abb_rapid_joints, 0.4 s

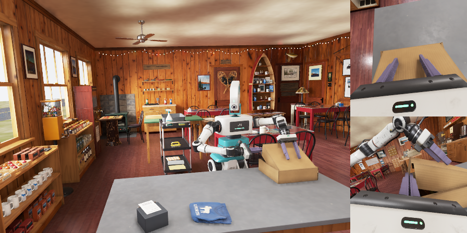R joints 57 48 -62 89 -22 45 -62, 540 -46 165, 17 99 1, 88 -15 -45, 2. L joints 104 6 -102 47 -91 63 35, 738 52 148, 56 -9 -83, -16 -99 0, 75. Torso joints 252. Base. Camera 1983 -1166 672, -95 28 -13, 29 96 -4
T_ROB_R: MoveAbsJ [57.2,47.7,-62.4,88.5,-22.4,45.2,-61.7], vmax, fine, tool0;
T_ROB_R: g_MoveTo 2.1;
T_ROB_L: MoveAbsJ [104.0,5.6,-102.5,46.8,-91.4,62.7,35.2], vmax, fine, tool0;
T_ROB_L: g_MoveTo 75.0;
Set_torso [252.1];
Set_base [0.0,0.0,0.0];

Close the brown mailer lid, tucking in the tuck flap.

T_ROB_R: MoveAbsJ [57.9,48.4,-63.4,89.6,-21.7,44.5,-57.6], vmax, fine, tool0;
T_ROB_R: g_MoveTo 0.0;
T_ROB_L: MoveAbsJ [103.9,5.5,-102.5,46.8,-91.4,62.7,35.3], vmax, fine, tool0;
Set_base [-0.1,0.0,0.0];
